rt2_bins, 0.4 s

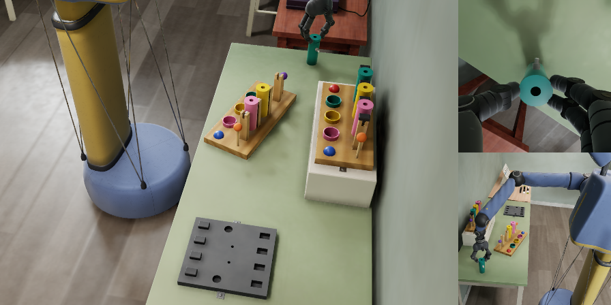R 801 212 135, 1 -1 -100, -77 -63 0, 38, tips 0 -31 176, 15 30 178, -15 29 178. Base. Camera 998 -1731 1353, -20 68 -70, 96 28 1

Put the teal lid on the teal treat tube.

0 128 128 125 128 128 128 195 128 117 130 128 138 130 128 137 130 128 128 128
